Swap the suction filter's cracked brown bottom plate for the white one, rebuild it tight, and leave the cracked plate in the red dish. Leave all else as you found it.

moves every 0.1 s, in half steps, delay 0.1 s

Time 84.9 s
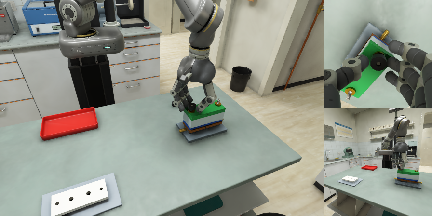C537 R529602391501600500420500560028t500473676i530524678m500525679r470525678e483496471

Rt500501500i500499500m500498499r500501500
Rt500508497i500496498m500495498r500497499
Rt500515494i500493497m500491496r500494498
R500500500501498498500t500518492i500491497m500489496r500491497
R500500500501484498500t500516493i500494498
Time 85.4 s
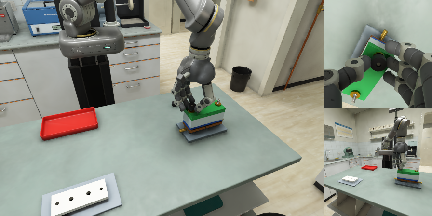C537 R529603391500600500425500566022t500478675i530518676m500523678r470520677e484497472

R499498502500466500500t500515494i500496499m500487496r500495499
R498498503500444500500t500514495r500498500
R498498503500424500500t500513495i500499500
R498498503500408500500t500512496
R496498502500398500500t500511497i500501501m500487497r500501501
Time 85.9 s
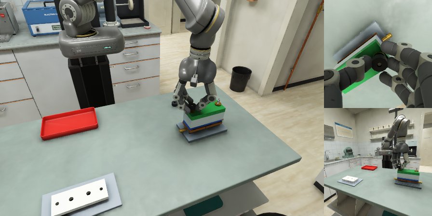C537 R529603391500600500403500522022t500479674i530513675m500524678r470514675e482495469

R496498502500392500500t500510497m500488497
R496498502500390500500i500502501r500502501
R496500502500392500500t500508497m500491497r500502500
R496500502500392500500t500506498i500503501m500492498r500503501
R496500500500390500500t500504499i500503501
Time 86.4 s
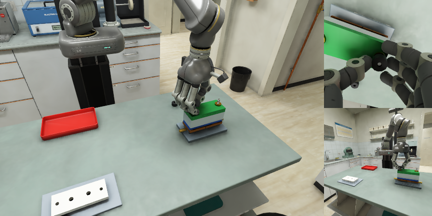C537 R529602391500600499430499429022t500479675i530514676m500524679r470516676e475490462

R496500500503390499500m500491498r500503501
R496500500502392501500
R496500500500392500500r500501500
R496500500500392500500
R497500498500394500500
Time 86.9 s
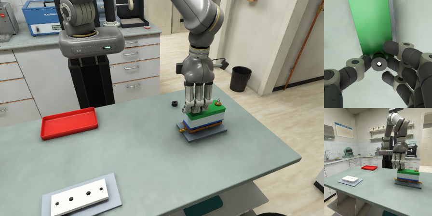C537 R528602392500600500527500404023t500478676i530517677m500524679r470519677e467487455

R498500499500394500500
R498500499502392501500
R498500499502392501500
R498500499500394500500t500504499
R498500499500394500500e483502481
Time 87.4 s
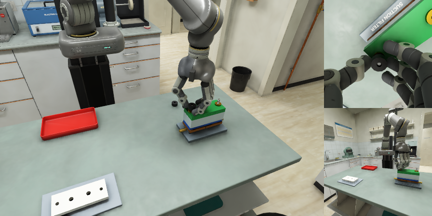C537 R528602391500600500596500474023t500478676i530517677m500524679r470519677e461487447

R499500497500392500500
R501500498500392500500
R499500497500394500500
R501500498500396500500
R500500500500398500500t500504499m500493498
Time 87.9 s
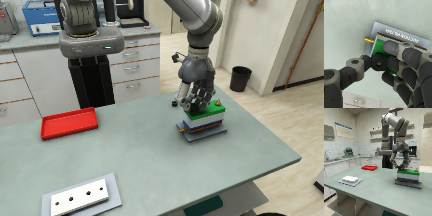C537 R528602391500600500572500569023t500477676i530517677m500524679r470519677e456488441

R500500500500404500500m500492498
R500500500500414500500
R500500500500432500500m500493498
R500500500500452500500r500501500
R500496500500472500500t500503499i500501501
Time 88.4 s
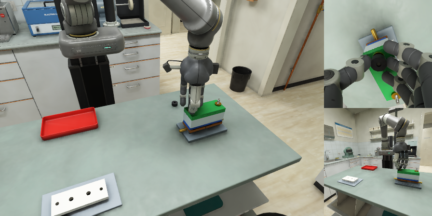C537 R528602391500600500501500600023t500477676i530517677m500524679r470519677e452489436

R500490500
R500482500
R500474500
R500476500
R500482500
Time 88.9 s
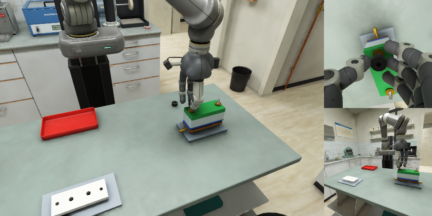C537 R528598391501600500493500600023t500477676i530518678m500523679r470520677e450488436

R500490500
hold
hold
R498490503500504500500
R493480505500508500500
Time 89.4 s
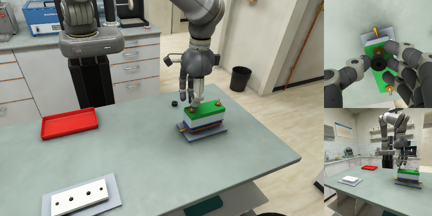C537 R528596391501600500494500600023t500477676i530518678m500523679r470520677e450488437

R482482511500522500500
R470492520500540500500
R456498532502560501500
R441498542502578501500
R433498547500590500500
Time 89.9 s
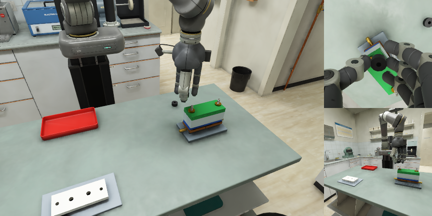C537 R520593396500600500532500595023t500477676i530518678m500523679r470520677e446481442

R430500549500596500500
R432510549502598501500
R438524543502598501500
R448542534502596501500
R455558529502594501500
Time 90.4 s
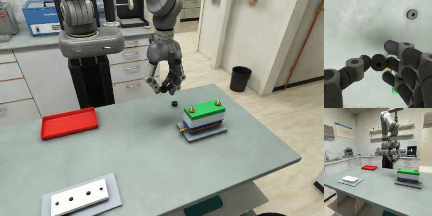C537 R502597409501600500595499532023t500477676i530518678m500523679r470520677e439469456

R461568528502596501500e527504513
R464572526500596500500e534508508
R468572523499592502500
R469570521500588500500
R477562516500568500500
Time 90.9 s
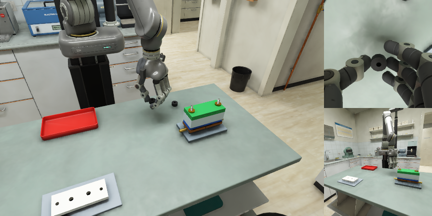C537 R492616416500600500583500445023t500477676i530518678m500523679r470520677e446470459

R485554510500544500500
R493544505500524500500
R496534502500510500500
R499522502
R499516502t500503499m500494498
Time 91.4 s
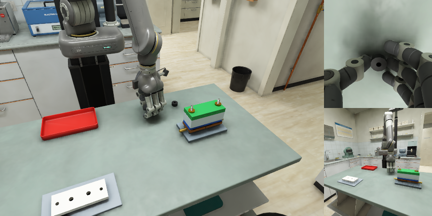C537 R489629418500600500562500422023t500477676i530518678m500523679r470520677e453475456

Rt500501500m500498500
Rt500499500i500501500m500501500r500501500
Rt500498500i500502500m500502500r500502500
Rt500497500i500504500m500504500r500504500
Rt500496500i500505500m500504500r500505500
